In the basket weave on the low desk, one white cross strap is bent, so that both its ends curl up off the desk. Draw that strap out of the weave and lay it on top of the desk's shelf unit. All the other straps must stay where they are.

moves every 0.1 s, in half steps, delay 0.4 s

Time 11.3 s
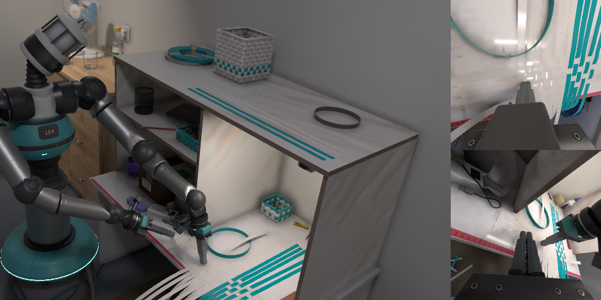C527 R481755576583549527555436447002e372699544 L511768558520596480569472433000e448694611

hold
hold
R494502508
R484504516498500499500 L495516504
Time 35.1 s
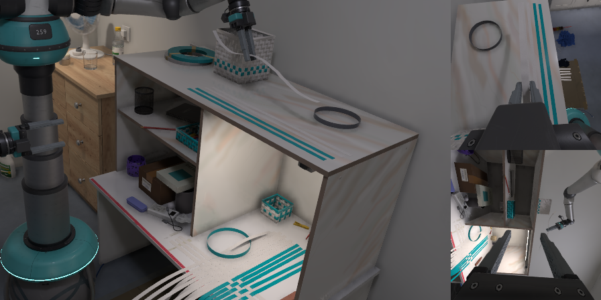C527 R396654558578500563500400500064e312598512 L534598608532587462425498434016e462572663

L500588500500500500500
L498568499
L498550499
L500532500
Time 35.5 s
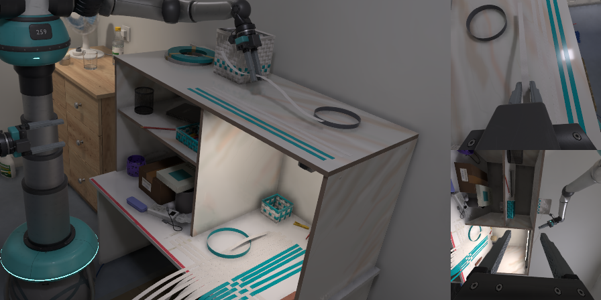C527 R396654558578500563500400500064e312598512 L540618614533586461424500435016e461576665

hold
hold
hold
hold
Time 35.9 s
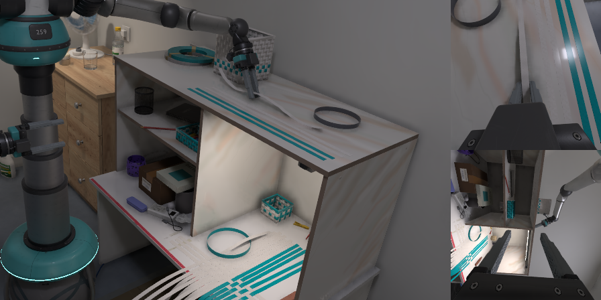C527 R396654558578500563500400500064e312598512 L540632614533586461424500435016e460580666

hold
hold
R503500499
hold
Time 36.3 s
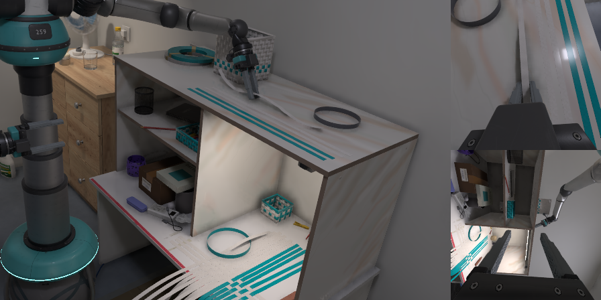C527 R395654558578500563500400500064e312598512 L540632614534586461424500435016e459581666

hold
hold
hold
hold
L500508500502500501516
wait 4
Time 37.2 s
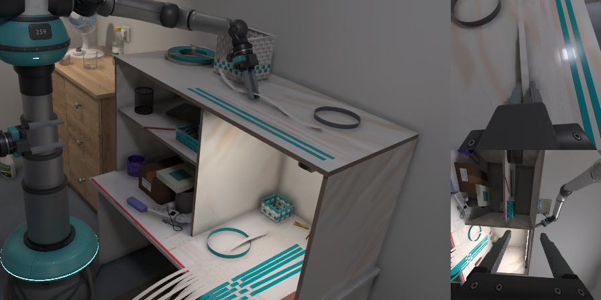C527 R396654558578500563500400500064e312598512 L540632614534586461424500435016e459581666

hold
hold
hold
L495498494501502503503
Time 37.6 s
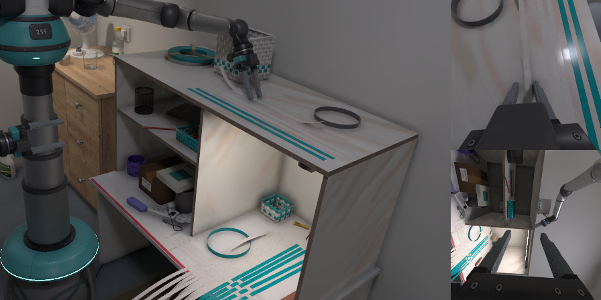C527 R396654558578500563500400500064e312598512 L541632614534586462425501434031e459580666

L493480496
L496452499500500500504
L497424505
L488414499500500500506
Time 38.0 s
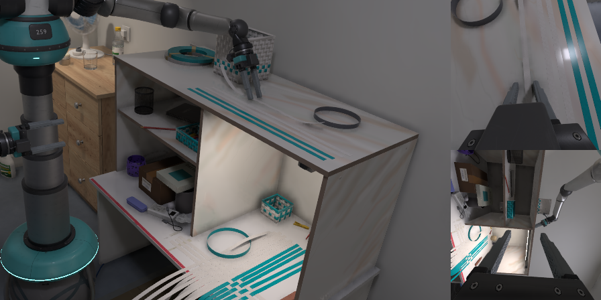C527 R396654558578500563500400500064e312598512 L541632614534586462424501434032e459580666

L476416486
L461426471499500502508
L451436462
L445444456500500500508
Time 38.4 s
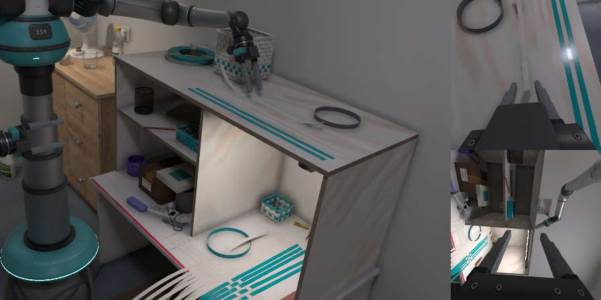C527 R396654558578500563500400500064e312598512 L540623614533586462424500435038e460578667

L443450452
L449456454500500500504
L460468463
L476480479
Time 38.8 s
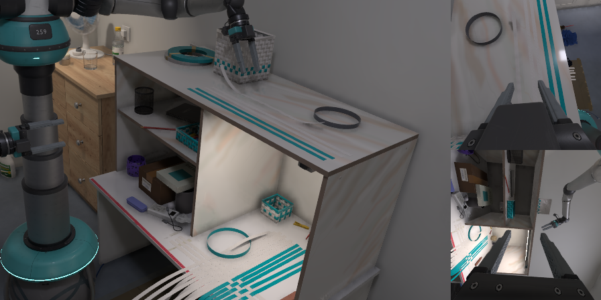C527 R396654558578500563500400500064e312598512 L532606609533586461424500435052e459573669

L490492490
hold
hold
hold
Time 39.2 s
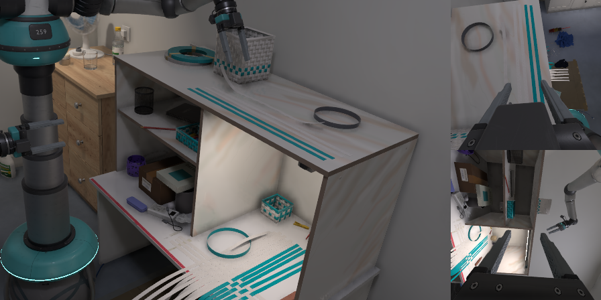C527 R396654558578500563500400500064e312598512 L522597601534586462424500435064e459572668

hold
hold
hold
hold
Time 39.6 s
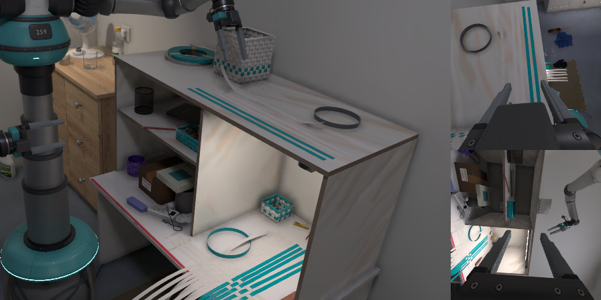C527 R396654558578500563500400500064e312598512 L520596599533586462424500435064e460572668

hold
hold
hold
hold
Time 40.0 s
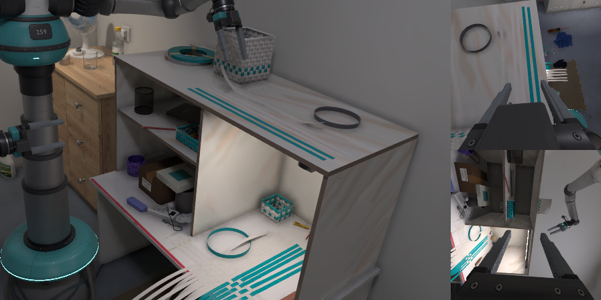C527 R396654558578500563500400500064e312598512 L520596599533586461424500435064e460572668

hold
hold
hold
hold
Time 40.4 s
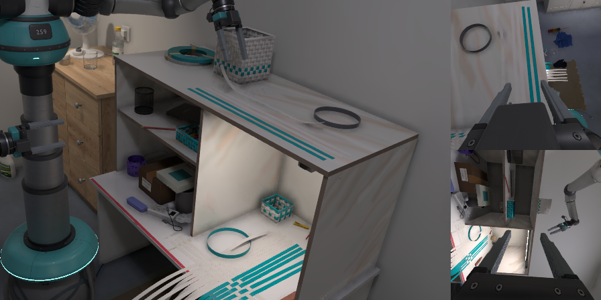C527 R396654558578500563500400500064e312598512 L520596599533586461424500435064e460572668

done
